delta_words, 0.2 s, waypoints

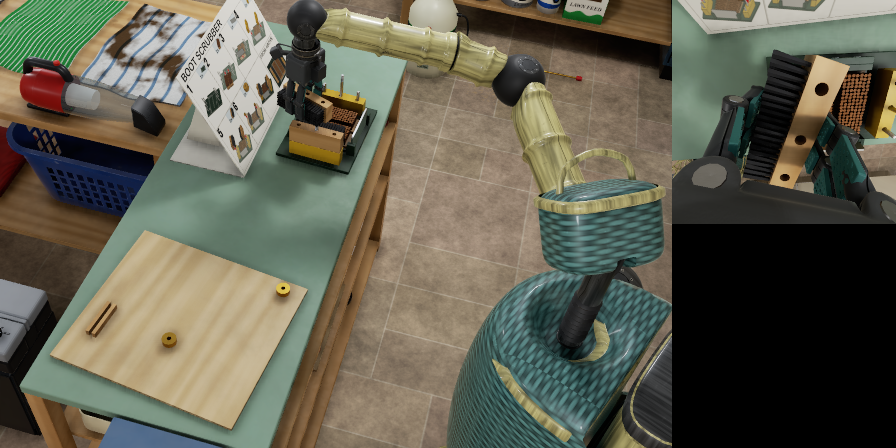R -7 1253 1491, 0 100 0, 61 0 79, 51. Camera 1417, 4 75 66, 100 -5 0

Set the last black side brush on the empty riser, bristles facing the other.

R right 53 up 1 away 87 ccw 12 close 10
